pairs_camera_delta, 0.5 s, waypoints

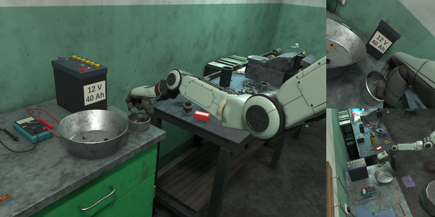R -102 30 1022, -26 78 57, -68 -56 46, 5, tips 22 39 128, 24 73 131, 8 52 87, -13 49 78. Camera 1368, 7 -90 -43

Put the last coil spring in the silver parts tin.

position x=+9 y=-53 z=-31 grip=+3 thumb thumb_x=+0 thumb_y=-1 thumb_z=+1 index index_x=-1 index_y=+3 index_z=+0 middle middle_x=+0 middle_y=+0 middle_z=+3 ring ring_x=+0 ring_y=+0 ring_z=+1
